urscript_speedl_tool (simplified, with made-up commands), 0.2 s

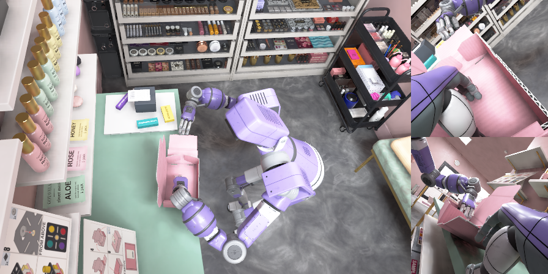R 12 1319 857, -15 74 -66, -16 -68 -72, 39, tips 15 19 124, 21 73 125, 3 73 124, -13 76 122. L -1 1342 548, -7 100 1, 1 1 -100, 71, tips 14 -3 124, 20 -86 126, 4 -93 125, -12 -95 122. Base. Camera 2180, 7 84 54, 100 -8 0

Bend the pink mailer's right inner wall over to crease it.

right: speedl(in_tool([0.005, 0.123, -0.031, 0.05, 0.07, -0.09]), a=5)
right: rq_move(143)
right: set_thumb([0.000, 0.000, 0.000])
right: set_index([0.004, 0.007, -0.001])
right: set_middle([0.002, 0.003, 0.006])
right: set_ring([0.000, 0.000, 0.000])
left: speedl(in_tool([0.000, 0.000, 0.000, 0.00, 0.00, 0.00]), a=5)
left: rq_move(52)
left: set_thumb([0.000, 0.000, 0.000])
left: set_index([0.000, 0.000, 0.000])
left: set_middle([0.000, 0.000, 0.000])
left: set_ring([0.000, 0.000, 0.000])
set_base([0.000, 0.000, 0.00])
